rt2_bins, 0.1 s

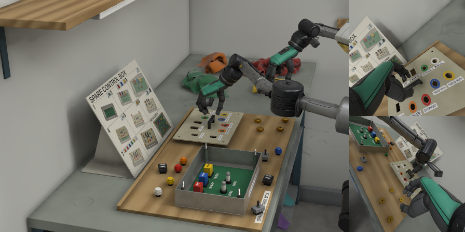R 421 -237 186, -1 0 -100, 88 48 -1, 26, tips 15 26 124, 24 68 125, 6 67 125, -10 40 66, -21 39 60. L 655 -150 87, 0 0 -100, -100 0 0, 29, tips 14 -25 124, 24 -69 125, 6 -70 125, -10 -40 66, -22 -40 59. Base. Camera 162 1781 898, 29 -88 -38, -95 -31 -2

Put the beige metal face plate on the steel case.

0 128 128 128 128 128 128 186 128 128 128 128 128 128 128 128 128 128 128 128 128 128 128 127 128 125 128 128 128 177 128 128 128 128 128 128 128 128 128 128 128 128 128 128 128 128 128 128
